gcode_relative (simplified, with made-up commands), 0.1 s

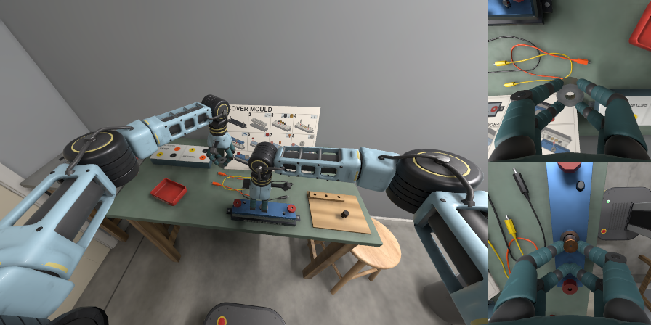R 448 -11 79, 0 0 -100, -100 0 0, 12, tips 19 -13 130, 19 16 131, -19 5 128, -19 -5 128. L 600 144 136, 0 0 -100, 4 100 0, 17, tips 19 17 130, 19 -16 130, -19 -15 129, -19 16 129. Base. Camera 135 9 591, 71 7 -70, 10 -100 0

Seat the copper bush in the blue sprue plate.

T1 G91 G1 X-0.6 Y0.0 Z3.4 A0.0 B0.0 C0.0 S0.0
T2 G91 G1 X0.0 Y0.0 Z0.0 A0.0 B0.0 C0.0 S1.8
